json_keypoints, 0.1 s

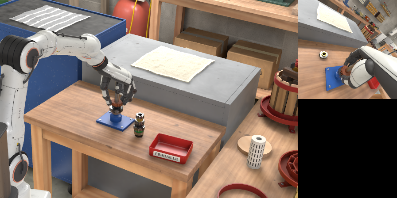R 617 -257 105, 0 0 -100, 50 -86 0, 39, tips 21 38 176, 34 98 178, 8 99 178, -15 60 79, -31 60 72. Camera -1147 -523 1088, 88 7 -48, 11 -99 7
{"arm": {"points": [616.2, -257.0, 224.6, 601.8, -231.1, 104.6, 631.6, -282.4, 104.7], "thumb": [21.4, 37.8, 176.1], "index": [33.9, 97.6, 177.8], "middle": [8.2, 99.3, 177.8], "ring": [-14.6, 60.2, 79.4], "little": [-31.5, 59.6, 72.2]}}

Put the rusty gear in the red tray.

{"arm": {"points": [616.1, -256.8, 241.0, 605.8, -237.5, 120.9, 628.2, -275.8, 121.1], "thumb": [25.4, 77.8, 162.1], "index": [30.8, 77.6, 172.7], "middle": [8.1, 78.3, 170.8], "ring": [-14.9, 61.2, 79.1], "little": [-31.0, 59.9, 71.8]}}
